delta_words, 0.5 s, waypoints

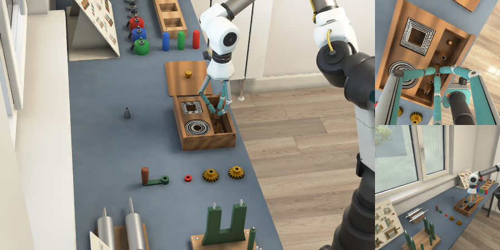R 137 1218 1522, 0 100 0, 100 0 7, 11, tips 0 -12 198, 11 6 199, -11 6 199. Base. Camera 1287, 2 64 76, 100 -3 0

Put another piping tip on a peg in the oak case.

R down 21 close 1t500499500i501500500m499500500 B500500500
